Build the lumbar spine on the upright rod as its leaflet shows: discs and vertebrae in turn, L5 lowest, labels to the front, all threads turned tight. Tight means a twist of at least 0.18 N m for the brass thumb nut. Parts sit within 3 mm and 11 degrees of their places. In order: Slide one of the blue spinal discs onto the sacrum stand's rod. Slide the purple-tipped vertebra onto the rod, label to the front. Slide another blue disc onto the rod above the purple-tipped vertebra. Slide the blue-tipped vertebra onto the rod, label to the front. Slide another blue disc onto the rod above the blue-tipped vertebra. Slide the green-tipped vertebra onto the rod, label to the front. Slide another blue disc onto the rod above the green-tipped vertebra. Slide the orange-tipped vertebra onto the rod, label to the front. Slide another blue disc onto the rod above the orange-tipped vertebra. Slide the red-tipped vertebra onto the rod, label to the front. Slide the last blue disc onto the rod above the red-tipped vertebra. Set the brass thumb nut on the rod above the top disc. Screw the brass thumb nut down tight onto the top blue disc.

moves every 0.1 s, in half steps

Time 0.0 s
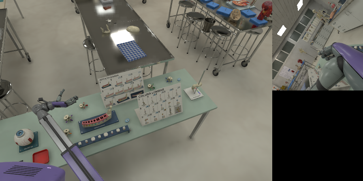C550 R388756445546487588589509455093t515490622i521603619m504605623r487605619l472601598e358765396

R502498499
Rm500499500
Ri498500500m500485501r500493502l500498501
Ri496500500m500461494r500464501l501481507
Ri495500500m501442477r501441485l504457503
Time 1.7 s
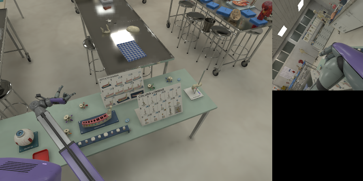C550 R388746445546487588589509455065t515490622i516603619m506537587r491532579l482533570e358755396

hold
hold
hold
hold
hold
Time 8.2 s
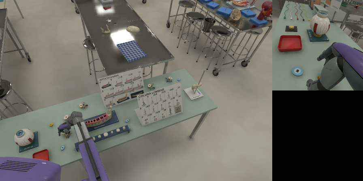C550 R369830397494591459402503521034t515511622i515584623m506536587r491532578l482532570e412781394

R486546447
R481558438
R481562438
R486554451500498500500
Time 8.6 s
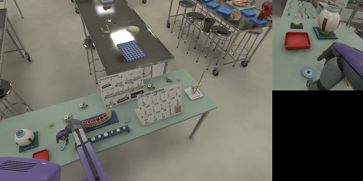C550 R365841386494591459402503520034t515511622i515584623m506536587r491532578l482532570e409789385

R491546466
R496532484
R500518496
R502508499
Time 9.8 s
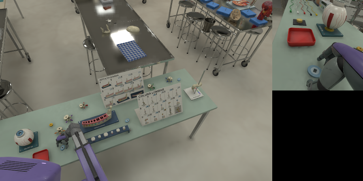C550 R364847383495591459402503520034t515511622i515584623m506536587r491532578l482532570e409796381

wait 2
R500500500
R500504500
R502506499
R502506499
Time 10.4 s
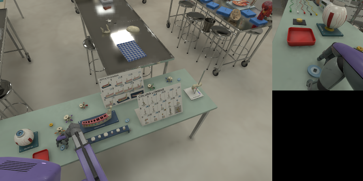C550 R364848383495591459402503519034t515511622i515584623m506536587r491532578l482532570e408796381

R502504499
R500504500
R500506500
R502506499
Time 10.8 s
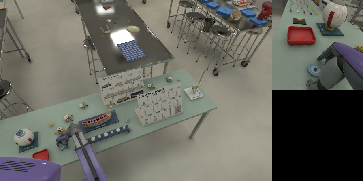C550 R364849383495591459402503520034t515511622i515584623m506536587r491532578l482532570e408797381

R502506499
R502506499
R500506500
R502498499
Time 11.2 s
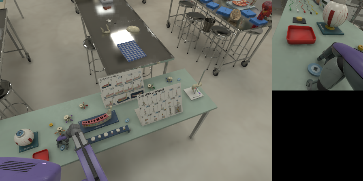C550 R364850383495591459402503520034t516511622i515584623m506536587r491532578l482532570e408798382

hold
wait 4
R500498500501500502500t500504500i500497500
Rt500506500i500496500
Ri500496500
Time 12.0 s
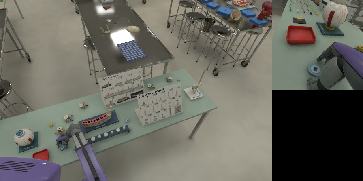C550 R364850383494591459402503519031t516513622i515582623m506536587r491532578l482532570e408798381

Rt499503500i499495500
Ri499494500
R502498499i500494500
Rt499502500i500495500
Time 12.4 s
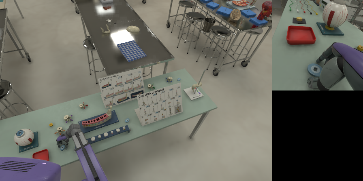C550 R364850383494591459402503520024t515516622i515575623m506536587r491532578l482532570e408798381

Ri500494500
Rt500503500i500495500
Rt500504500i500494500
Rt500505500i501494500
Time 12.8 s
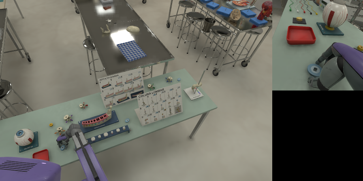C550 R364850383494591459402502519018t516519622i515569623m506536587r491532578l482532570e408798381

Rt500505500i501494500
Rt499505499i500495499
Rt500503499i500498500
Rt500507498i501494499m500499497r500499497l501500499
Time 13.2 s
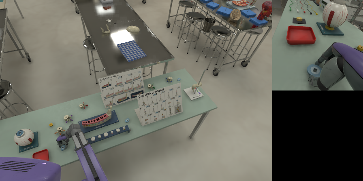C550 R364850383494591459402503519015t515521622i515566623m506536587r491532578l482532570e408798381

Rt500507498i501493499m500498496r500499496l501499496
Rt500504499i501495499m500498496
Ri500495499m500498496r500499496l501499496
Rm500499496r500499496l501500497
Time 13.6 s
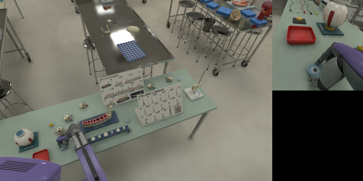C550 R364850383494591459402502519013t515521622i515565623m506534582r491530574l482531566e408798381

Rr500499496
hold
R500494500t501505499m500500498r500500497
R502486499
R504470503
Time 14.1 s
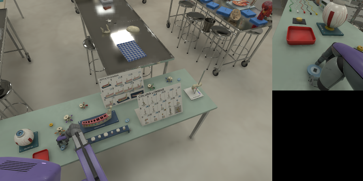C550 R364849383494591459402502520013t516521622i515565623m506534579r492530571l483531563e408797381

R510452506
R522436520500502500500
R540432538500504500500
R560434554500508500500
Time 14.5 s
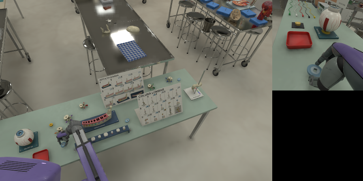C550 R368839387494591460402503521013t516521622i515565623m506534579r492530571l483531563e412789384

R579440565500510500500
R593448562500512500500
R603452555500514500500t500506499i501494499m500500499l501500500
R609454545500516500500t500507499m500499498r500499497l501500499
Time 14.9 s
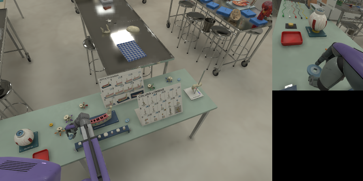C550 R382829398491591460404502527013t516521622i515565623m506534579r492530571l483531563e427780391

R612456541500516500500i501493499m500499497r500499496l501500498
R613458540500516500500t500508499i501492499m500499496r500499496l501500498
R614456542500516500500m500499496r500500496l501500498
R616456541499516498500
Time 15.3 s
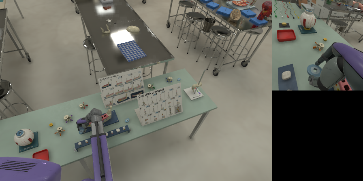C550 R405820407485591462408501539012t515521622i516565623m507533575r492529568l483531560e446774394

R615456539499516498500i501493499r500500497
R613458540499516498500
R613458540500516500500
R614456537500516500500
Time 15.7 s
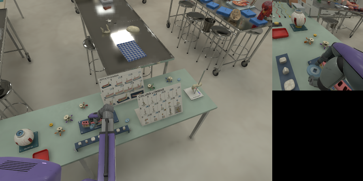C550 R426812414481591463413502549012t515521622i516564623m507532574r492529567l483531559e464767397

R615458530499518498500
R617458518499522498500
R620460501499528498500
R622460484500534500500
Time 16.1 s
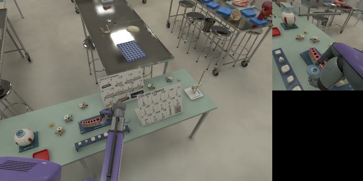C550 R448804418476591466421502561012t515521622i516564623m507532574r492529567l483531559e482760396

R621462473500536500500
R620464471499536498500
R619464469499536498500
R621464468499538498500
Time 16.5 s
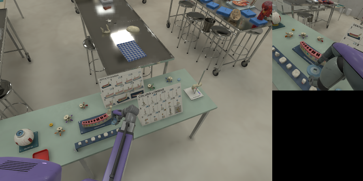C550 R471797414469591473437502578012t515521622i516564623m507532574r492529566l483531559e500755383

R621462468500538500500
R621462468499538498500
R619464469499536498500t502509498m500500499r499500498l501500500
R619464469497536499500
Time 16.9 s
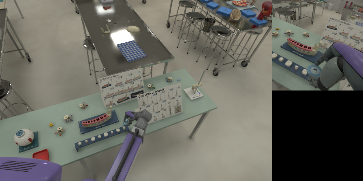C550 R493790408463591481459502591012t515521622i516564623m507532574r492529566l483531559e516749371

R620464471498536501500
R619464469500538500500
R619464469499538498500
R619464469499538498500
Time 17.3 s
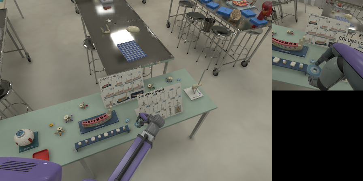C550 R513784403459591490479502598012t516521622i516564623m507533573r492529566l483531559e530744360

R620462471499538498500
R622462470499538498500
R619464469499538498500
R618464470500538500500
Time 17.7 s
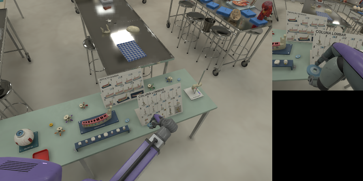C550 R538776397458591501507502600012t516521622i516564623m507533573r492529566l483531559e543738352

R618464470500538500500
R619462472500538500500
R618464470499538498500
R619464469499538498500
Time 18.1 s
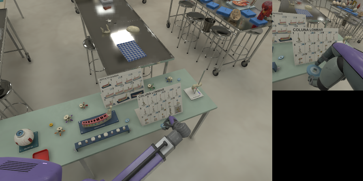C550 R558770393459591510528502596012t516521622i516564623m507533573r492529566l483531559e556732344

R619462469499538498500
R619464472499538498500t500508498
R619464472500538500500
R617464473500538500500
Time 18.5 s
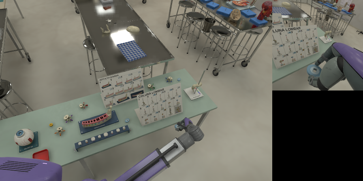C550 R583763386463591520553503585012t516521622i516564623m507533573r492529566l483531559e569726339

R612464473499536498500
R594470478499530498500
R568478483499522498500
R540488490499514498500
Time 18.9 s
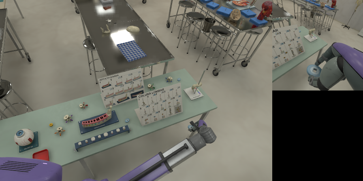C550 R601757382467591527569503573012t516521622i516564623m507533573r492529566l483531559e580721335

R518494495
Rt500506499i500497499m500500501r500501499l501500502
R498498501t500505499m500501503r500501501l501500503
R498498501t500506499m500501504r500501502l501500504
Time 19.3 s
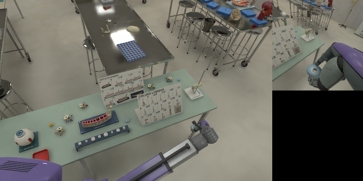C550 R604756381469591527571503570013t516521622i515565623m507533574r492529567l483531559e581720335

hold
Rm500500502r500500501l500500503
hold
R497500499
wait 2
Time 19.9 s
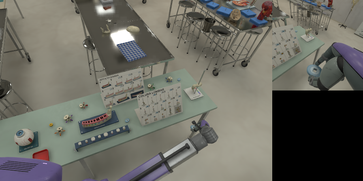C550 R603756381469591527571503570013t516521622i515565623m507533577r492530570l482530563e581720335

R498498501
hold
hold
B500498501
B500494503
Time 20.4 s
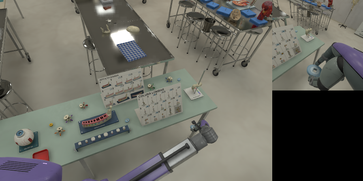C550 R603756382469591527571503570013t516521622i515565623m507533577r492530570l482530563e581720335

B500490506
B501485509
B501481511
B501476513
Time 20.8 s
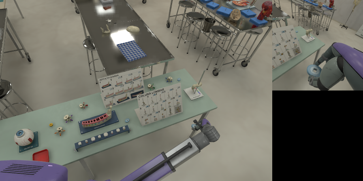C550 R606756383469591527570503572013t516521622i515565623m507533577r492530570l482530563e585720337

B501472516
B502468519
B502464521
B502460523
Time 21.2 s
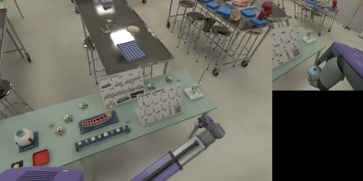C550 R613756389467591525565503576013t516521622i515565623m507533577r492530570l482530563e594720341

B503456525
B503453527
Rt499505499m500500501r499500500l501501501 B503449529
B503446531
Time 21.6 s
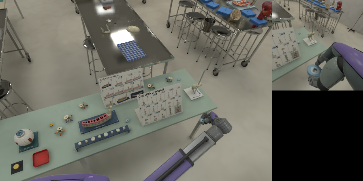C550 R621756395466591523560503580013t516521622i515565623m507533577r492530570l482530563e607720347

B504442533
B504440534
B505437536
B505435537
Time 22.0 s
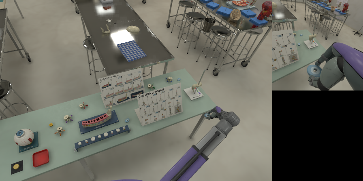C550 R634756407463591519551503586013t515521622i515565623m507533578r492530570l482531563e623720357

B505431540
B505430540
B505428541
B505426543
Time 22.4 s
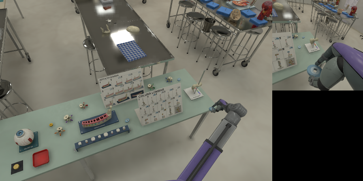C550 R646756421461591514541503591013t515521622i515565623m507533578r492530570l482531563e641720370

B506424544
B506424543
B506421545
B506421546
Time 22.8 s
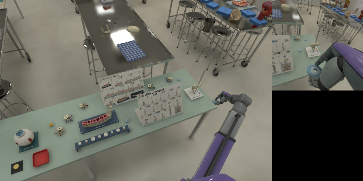C550 R656756438460591509529503596013t515521622i515565623m507533578r492530570l482531563e658720387

Rt501505499 B506420546
B506421545
B506422545
B506421545
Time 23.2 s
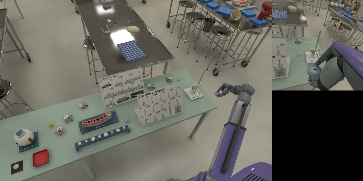C550 R664756454459591505518503598013t515521622i515565623m507533578r492530570l482531563e674720406

B506421545
B506421545
B506424544
B506425544
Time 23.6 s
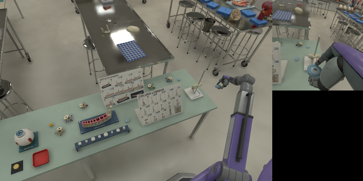C550 R672756477459591499503503600013t515521622i515565623m507533578r492530570l482531563e687720427

B506426542
B505427542
B505430540
B505433539
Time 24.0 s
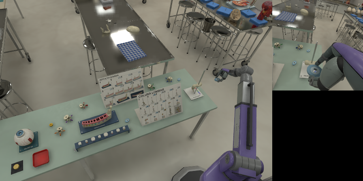C550 R675756495459591494491503600013t515521622i515565623m507533578r492530570l482531563e696720448

B505433538
B504436536
B504440534
B504443533
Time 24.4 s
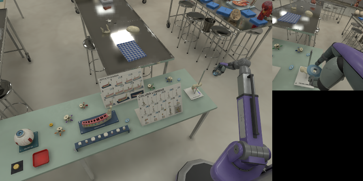C550 R677756512460591489481503598013t515521622i515565623m507533578r492530570l482531563e702720468

B504446531
B503449529
B503454527
B503456526
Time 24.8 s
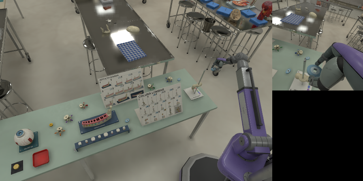C550 R676756526461591486472503596013t515521622i515565623m507533578r492530570l482531563e705720484

B502461523
B502464520
B502468518
B501472516
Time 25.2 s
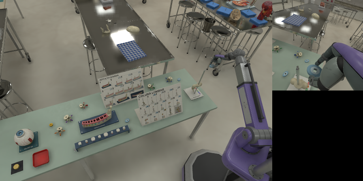C550 R675756536462591484466503594013t515521622i515565623m507533578r492530570l482531563e707720495

B501476514
B501481511
B501485509
B500490506
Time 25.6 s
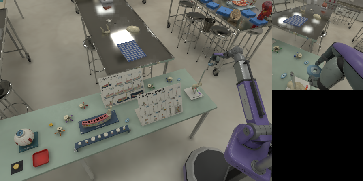C550 R674756541463591482463503593013t515521622i515565623m507533578r492530570l482531563e707720501

B500494503
hold
hold
R490498489
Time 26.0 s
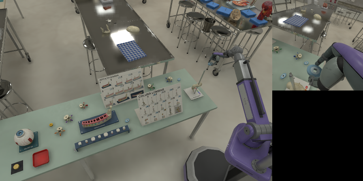C550 R674756542463591482463503593013t515521622i515565623m507533578r492530570l482531563e708720503

R480500479
R462502461501498502500
R448504448
R448508448
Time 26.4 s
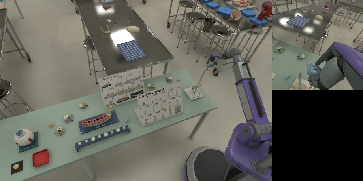C550 R668757536462591482462502592013t515521622i515565623m507533578r492530570l482531563e703721497

R458512459
R476512476
R490510489
R498506496
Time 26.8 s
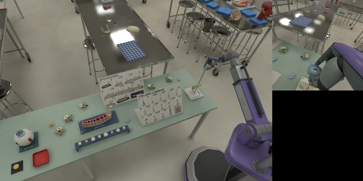C550 R662759530462591482462502592013t515521622i515565623m507533578r492530570l482531563e698723492

hold
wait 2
R500500500
R501504502
R501508502
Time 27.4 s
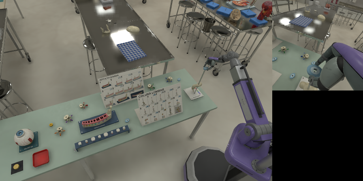C550 R662760530462591482462502592013t515521622i515565623m507533578r492530570l482531563e698724492

R500510500
R500510500
R500510500
R502510499
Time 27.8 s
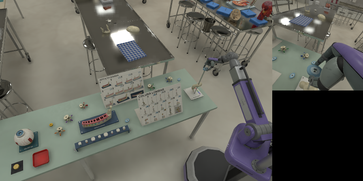C550 R662762531462591482462502592013t515521622i515565623m507533578r492530570l482531563e698726492

R501510497
R501510497
R500510500
R500510500
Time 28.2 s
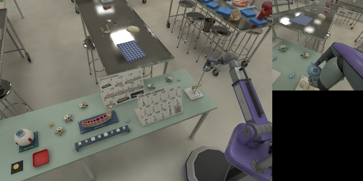C550 R662764531462591482462502592013t515521622i515565623m507533578r492530570l482531563e698728492

R500512500
R499510498
hold
hold
